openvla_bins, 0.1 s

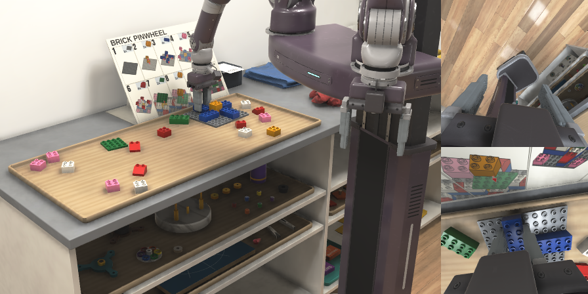R -62 -140 2081, 0 91 41, 70 -29 65, 30. L 288 -6 1156, 0 92 39, -94 -13 32, 94. Base. Camera 742, -1 -92 -40

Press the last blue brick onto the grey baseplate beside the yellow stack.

128 128 128 128 128 128 56 128 128 128 128 128 128 255 128 128 128
